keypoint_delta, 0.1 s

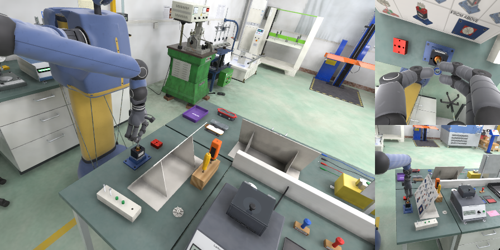R -156 665 792, 0 100 1, -37 1 -93, 9, tips 0 -18 159, 15 12 160, -15 14 161. Base. Camera 826, 9 57 82, 99 -15 0

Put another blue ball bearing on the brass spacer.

R502509501495500489502499505t500503499i500499500m500497499 B500500500
